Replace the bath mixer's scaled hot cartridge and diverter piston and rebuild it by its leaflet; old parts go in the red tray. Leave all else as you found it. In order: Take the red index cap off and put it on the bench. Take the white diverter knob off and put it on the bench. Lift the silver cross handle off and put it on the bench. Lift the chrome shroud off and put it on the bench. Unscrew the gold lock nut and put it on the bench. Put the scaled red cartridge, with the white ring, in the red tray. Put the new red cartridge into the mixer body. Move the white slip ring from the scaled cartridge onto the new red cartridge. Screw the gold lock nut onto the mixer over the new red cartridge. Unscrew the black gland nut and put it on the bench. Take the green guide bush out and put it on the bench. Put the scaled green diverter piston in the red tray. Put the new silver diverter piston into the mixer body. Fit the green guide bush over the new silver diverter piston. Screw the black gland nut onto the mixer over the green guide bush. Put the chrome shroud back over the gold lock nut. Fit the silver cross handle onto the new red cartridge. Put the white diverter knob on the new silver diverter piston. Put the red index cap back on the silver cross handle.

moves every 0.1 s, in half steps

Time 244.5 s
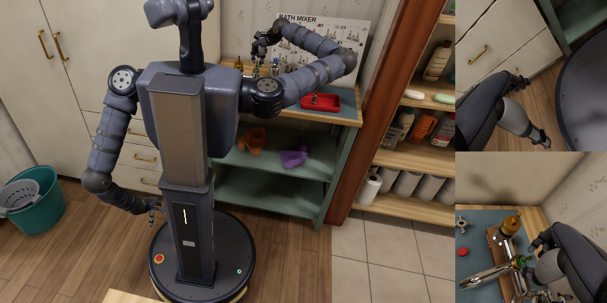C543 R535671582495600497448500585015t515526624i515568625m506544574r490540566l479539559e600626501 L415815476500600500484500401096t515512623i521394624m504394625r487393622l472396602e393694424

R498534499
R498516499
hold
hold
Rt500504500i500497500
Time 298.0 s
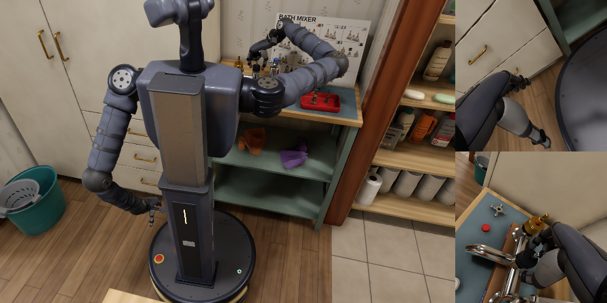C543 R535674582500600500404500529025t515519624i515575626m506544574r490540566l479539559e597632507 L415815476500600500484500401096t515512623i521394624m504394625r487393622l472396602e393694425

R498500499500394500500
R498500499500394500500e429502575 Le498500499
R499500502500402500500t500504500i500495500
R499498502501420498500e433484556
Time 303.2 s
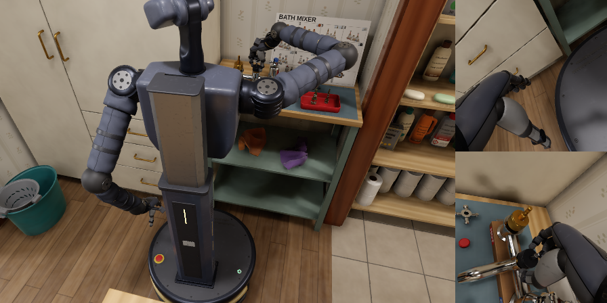C543 R535674582501600499435501576025t515519624i516575625m506543574r490541566l479539559e599621501 L415815476500600500484500401096t515512623i521394624m504394625r487393622l472396602e393695424

R499500502499414502500e493576527
R500502500500410500500
R500502500500402500500
R498500499500396500500
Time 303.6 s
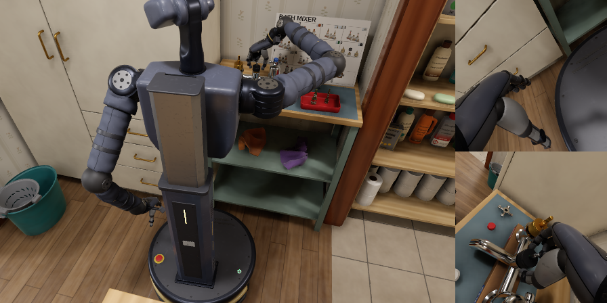C543 R535674582500600499401500516025t515519624i516575625m506543574r490541566l479539559e595633509 L415815476500600500484500401096t515512623i521394624m504394625r487393622l472396602e393695424

R497500501500392500500
R499500502500398500500t500505500i500496500e426500570
R500500500500414500500
R500498500501436498500
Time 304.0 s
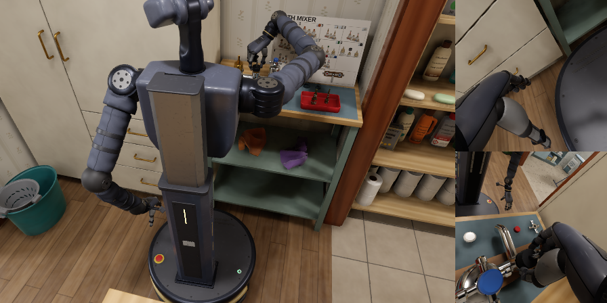C543 R535674582499600500413499450020t515522624i516572625m506543574r490541566l479539559e580635523 L415815476500600500484500401096t515512623i521394624m504394625r487393622l472396602e393694425

R500498500501466498500t500499500i500497500
Ri500497500
R500500500i499497500
Ri499499500
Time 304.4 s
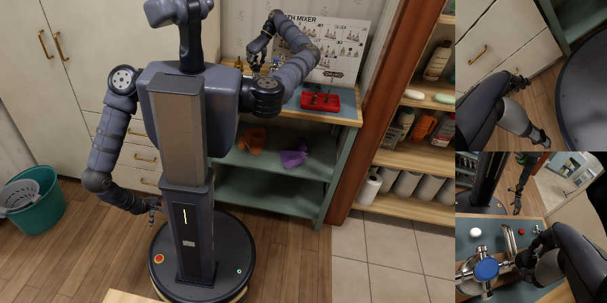C543 R535674582499600500418499442021t515521624i515570625m506543574r490541566l479539559e576634526 L415815476500600500484500401096t515512623i521394624m504394625r487393622l472396602e393694425

R500500500501508498500t500507499i500496499m500500499
R502500501501532498500t501514497i502489497m500500497r500500497l500500497e528496478
R502500501500558500500t501519495i502483495m500500497
R503500499500584500500t502518496i502484496m500500497r500500497
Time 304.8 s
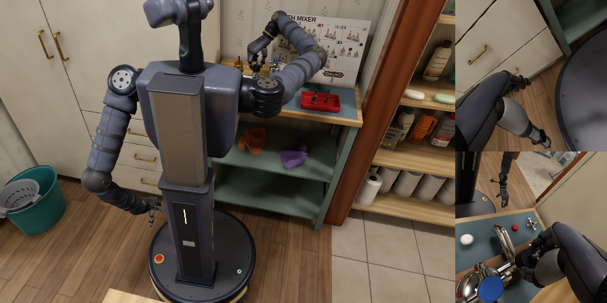C543 R535674582500600500405500469017t515524624i515568625m507543571r490540563l479540557e582634522 L415815476500600500484500401096t515512623i521394624m504394625r487393622l472396602e393694425

R501500498500600500500i502483496m500500497r500500497l501501498e571498431
R501500498500606500500m500500497l501501498
R501500498500604500500i502483495m500500497r500500497l500501498
R500500500502598501500m500500497r500500497l500500498e544470439
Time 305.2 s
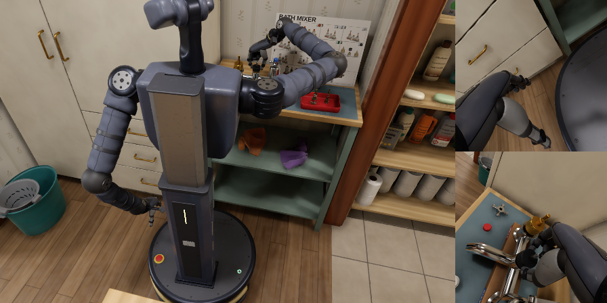C543 R535674582501600499410501544017t514524624i515568625m507543567r490541560l479541554e596633508 L415815476500600500484500401096t515512623i521394624m504394625r487393622l472396602e393695424

R501500498502592501500
R501500498502588501500t504518496m500500497r500501498l500501498e518458466
R499500497500584500500
R499498497500584500500
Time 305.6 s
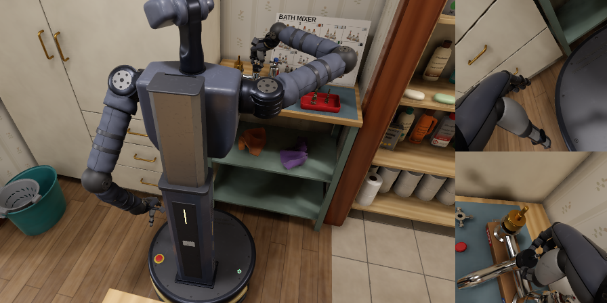C543 R535674582500600499454501589017t514524624i515569625m507543564r490541557l478542552e600625501 L415815476500600500484500401096t515512623i521394624m504394625r487393622l472396602e393695424

R498500499500584500500t504517496m500501499r499501499l500500499e485468514
R498500499501586498500
R498500499501592498500e465470541
R498500499501600498500m500501499r500501499
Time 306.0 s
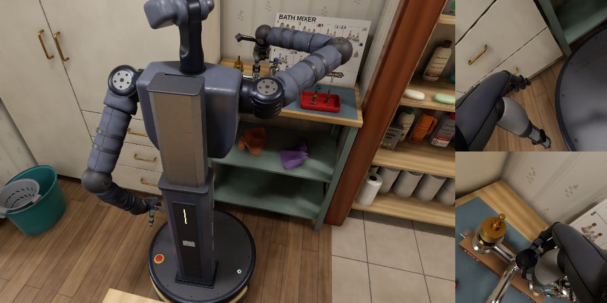C543 R535675582499600500518501598017t515524624i515569625m507544563r490542557l478541551e596619505 L415815476500600500484500401096t515512623i521394624m504394625r487393622l472396602e393695424

R498498499501606498500e438472566
R497498501499608497500
R496498501499596497500
R496498501499578497500t503515496i503484496
